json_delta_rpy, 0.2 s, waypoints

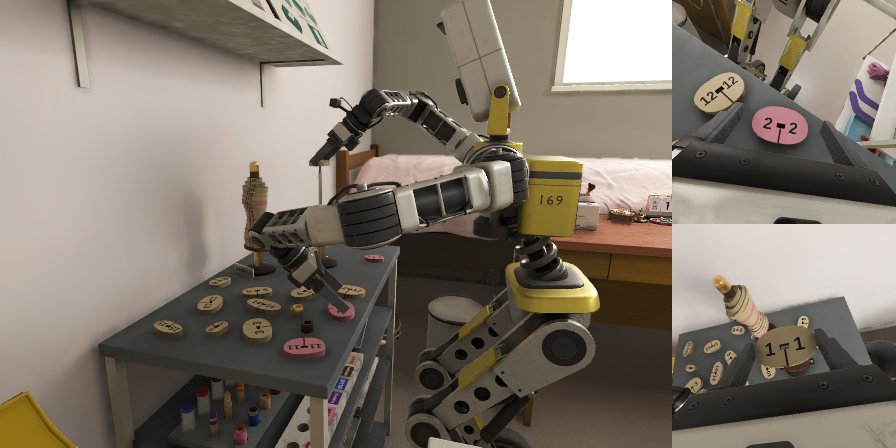R 495 -66 309, 71 0 -71, 0 -100 0, 82. L 353 236 41, -65 -28 -71, -39 92 0, 108. Base. Camera 128 1033 391, 27 -93 -23, -96 -28 0

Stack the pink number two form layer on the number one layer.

{"right": {"position": {"x": 0.0, "y": 0.0, "z": -11.0}, "rotation": {"roll": 0.0, "pitch": -0.1, "yaw": 0.0}, "grip": 0.73}, "left": {"position": {"x": 0.0, "y": 0.0, "z": -19.0}, "rotation": {"roll": 0.0, "pitch": -0.1, "yaw": 0.0}}}
